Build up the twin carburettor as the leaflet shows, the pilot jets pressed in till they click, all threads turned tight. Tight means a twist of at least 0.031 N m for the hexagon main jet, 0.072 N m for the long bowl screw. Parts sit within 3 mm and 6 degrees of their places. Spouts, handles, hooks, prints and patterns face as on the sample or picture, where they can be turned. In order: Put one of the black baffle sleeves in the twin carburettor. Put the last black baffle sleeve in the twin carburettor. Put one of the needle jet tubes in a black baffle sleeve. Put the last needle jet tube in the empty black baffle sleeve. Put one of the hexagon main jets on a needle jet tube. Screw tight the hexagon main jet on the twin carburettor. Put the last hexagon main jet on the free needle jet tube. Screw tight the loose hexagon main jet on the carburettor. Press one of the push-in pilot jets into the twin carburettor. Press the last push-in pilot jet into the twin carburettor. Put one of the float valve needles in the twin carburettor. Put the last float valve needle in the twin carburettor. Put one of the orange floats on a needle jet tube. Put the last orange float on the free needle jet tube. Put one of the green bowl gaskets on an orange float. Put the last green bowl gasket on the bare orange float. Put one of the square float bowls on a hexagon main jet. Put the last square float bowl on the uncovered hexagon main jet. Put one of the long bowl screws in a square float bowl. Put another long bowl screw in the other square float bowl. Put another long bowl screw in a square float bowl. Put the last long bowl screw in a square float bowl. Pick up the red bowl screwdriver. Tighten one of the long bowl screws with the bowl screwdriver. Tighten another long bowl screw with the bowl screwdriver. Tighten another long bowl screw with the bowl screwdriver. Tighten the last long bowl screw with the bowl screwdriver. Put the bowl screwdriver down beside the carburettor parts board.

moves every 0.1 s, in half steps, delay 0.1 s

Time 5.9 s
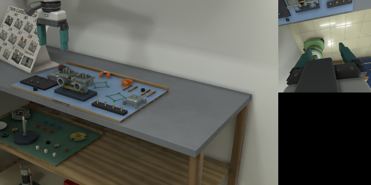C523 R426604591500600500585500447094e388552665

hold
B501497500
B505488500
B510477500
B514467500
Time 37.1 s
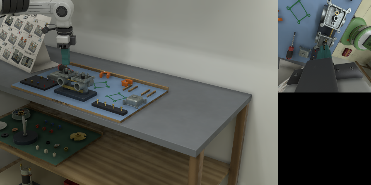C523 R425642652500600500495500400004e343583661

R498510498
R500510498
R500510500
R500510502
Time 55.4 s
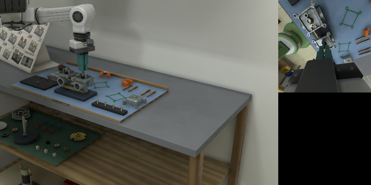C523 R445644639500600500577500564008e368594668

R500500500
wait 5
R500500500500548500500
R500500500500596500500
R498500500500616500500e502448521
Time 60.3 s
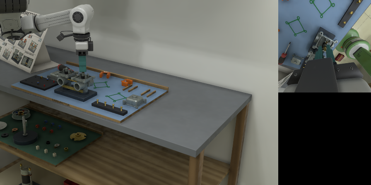C523 R445644640500600500532500405015e368607661

R500500500500392500500e502504498
R498500502500392502500e500502500
R500498500500392500500e502498500
R500498498500392500500e500500498
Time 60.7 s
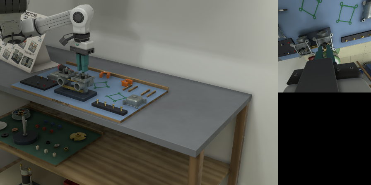C523 R445644640500600500594500465015e368608661

R500500498500392500500e500502498
R500500500500392500500e500500502
R500500500500394500500e500504498
R500498500500394500500e500502498
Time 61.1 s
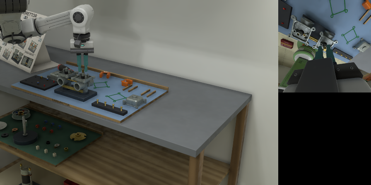C523 R445644640500600500595500532015e368608661

R500500500500408500491e501506496
R500502500500444500500e500500500
R500500500500478500500
hold
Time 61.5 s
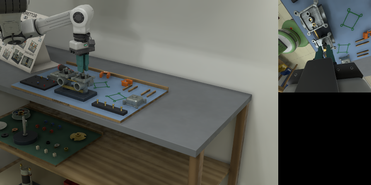C523 R445644640500600500572500570009e368608661

hold
R500500500500500500500
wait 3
R500500500500548500500e496470518
R500500500500596500500
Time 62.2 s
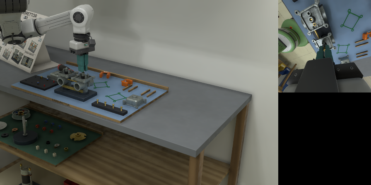C523 R445644640500600500574500568008e368606662

R500500500500618500500
R500500500500620500500e499440533
R498500500500620500500
R498500500500620500500
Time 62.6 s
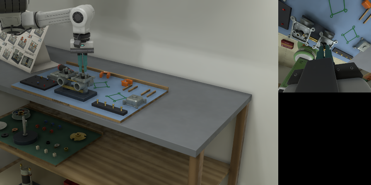C523 R445644640500600500598500479008e368594668

R498500500500620500500e506446522
R498500500500620500500
R498500500502620500500
R498500500502620500500e510446519
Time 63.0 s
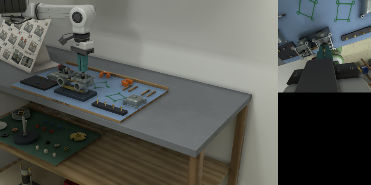C523 R445644639501600500547499412008e369584672

R498500500502620502500
R498500500500620502500
R498500500500620500500
R498500500500620500500
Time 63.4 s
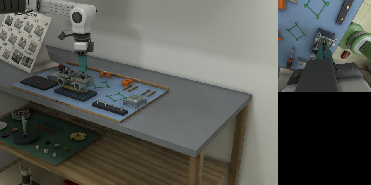C523 R445644639500600499463500407008e371574675

R498500500502618500500e514452511
R498500502502616500500e507482504
R498500502502616500500
R498500502500614500500e500502498
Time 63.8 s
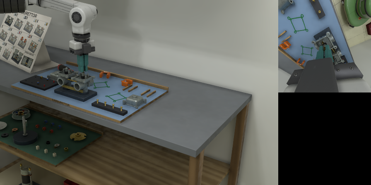C523 R445644639500600500410500457008e373569676

R498500502500614500500e497506497
R498500502500614500500
R500500502502614500500e500504500
R500500502502614500500e500504500
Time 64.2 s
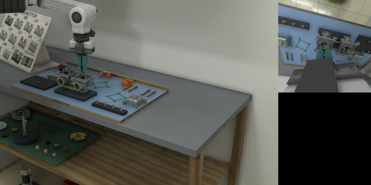C523 R445644639500600499408500538008e373569676

R500500502500614500500e504494501
R500500502500614500500e504492501
R500500502500588500507e496506499
hold
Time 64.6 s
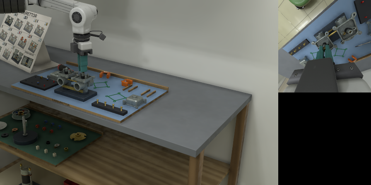C523 R445644639500600500464500593008e373569676

R500498500500482500500
R500498500502426500500
R500498500502394500500
R500500500500382500500
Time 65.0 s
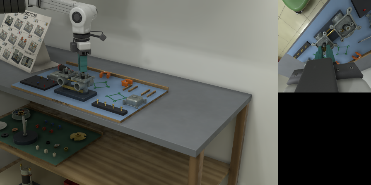C523 R445644640500600500442500582015e371574675

R500500498500382500500
R500500500500382500500
R500500498500382500500
R500500498500380500500
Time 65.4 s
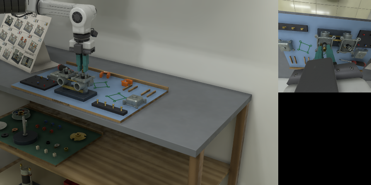C523 R445644640500600499400500499015e369584672

R500500500502380500500
R500500500502382500500
R500500500500382500500e498546479
R500500498500382500500
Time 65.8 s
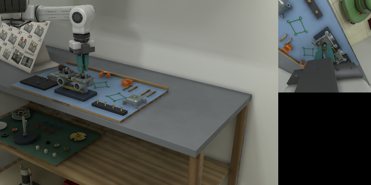C523 R445644639500600500428500431015e368594668

R500498500500382500500
R500500500500382500500
R500500500500384502500
R500500498500388502500e504536480
